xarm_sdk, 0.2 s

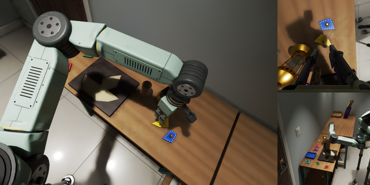R 522 -340 85, 0 0 -100, -79 61 0, 34. Base. Camera 304 -237 603, 48 2 -88, 23 -97 10
arm.set_servo_cartesian([522.2, -340.3, 84.5, 179.9, 0.0, -127.9])
arm.set_gripper_position(243)
base.move(0.0, 0.0, 0.0)

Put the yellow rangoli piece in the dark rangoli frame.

arm.set_servo_cartesian([519.6, -343.3, 79.5, 179.9, 0.0, -127.9])
base.move(0.0, 0.1, 0.0)
